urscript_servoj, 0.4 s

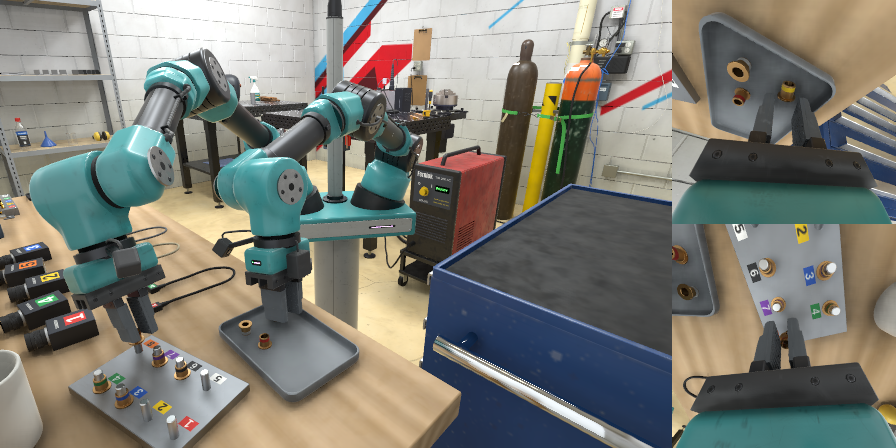R joints 9 52 57 -3 56 125, 803 -408 936, 25 25 -94, 69 -72 0, 13. L joints -36 76 46 -27 64 97, 752 -215 910, 20 3 -98, -74 66 -13, 25. Camera 1264 -222 1250, -92 16 -37, 17 99 0
servoj([0.1657, 0.9030, 0.9957, -0.0542, 0.9761, 2.1885]) # right
rq_move(220) # right
servoj([-0.6342, 1.3344, 0.8016, -0.4754, 1.1124, 1.6861]) # left
rq_move(188) # left

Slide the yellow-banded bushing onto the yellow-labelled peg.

servoj([0.1725, 0.9164, 1.0086, -0.0528, 0.9489, 2.1826]) # right
rq_move(255) # right
servoj([-0.6322, 1.3404, 0.8036, -0.4776, 1.1043, 1.6887]) # left
rq_move(255) # left
